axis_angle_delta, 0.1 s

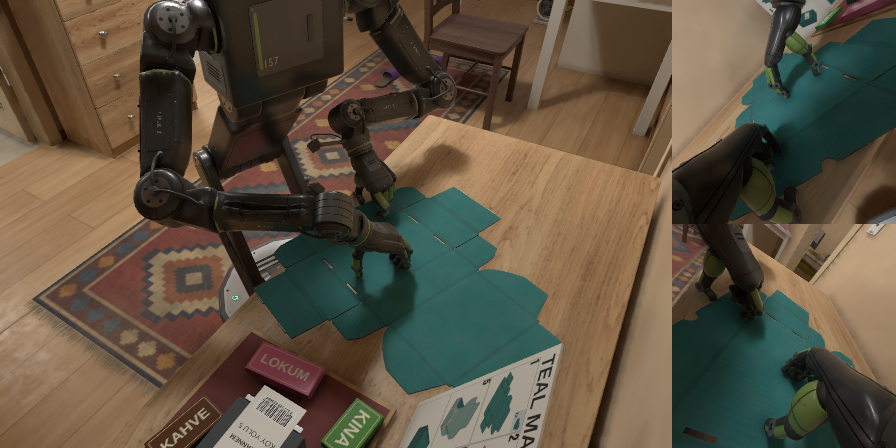R 465 -42 17, -3 1 -100, 9 100 0, 68, tips 14 5 125, 21 89 125, 4 87 125, -12 90 122, -28 92 108. L 313 63 0, 7 -1 -100, -100 -1 -7, 33, tips 16 -13 108, 16 -77 108, 6 -44 74, -10 -40 66, -21 -39 59. Base. Camera 1006 -491 752, -62 41 -67, 57 82 -3

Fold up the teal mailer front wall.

right position: -0.4 -0.3 -1.7; rotation: -0.79 0.61 0.11 3.1; gripper: 7.7; thumb: 0.1 -0.1 0.0; index: 0.0 0.0 0.0; middle: 0.1 1.5 0.3; ring: 0.0 0.0 0.0; little: 0.0 0.0 0.0
left position: 0.8 0.2 -0.2; rotation: 0.06 -1.00 0.04 6.2; gripper: 1.8; thumb: 0.1 -0.4 -0.1; index: 0.0 0.0 0.0; middle: 0.0 0.0 0.0; ring: 0.0 0.0 0.0; little: -0.1 0.0 0.1
base: 0.0 0.0 0.0
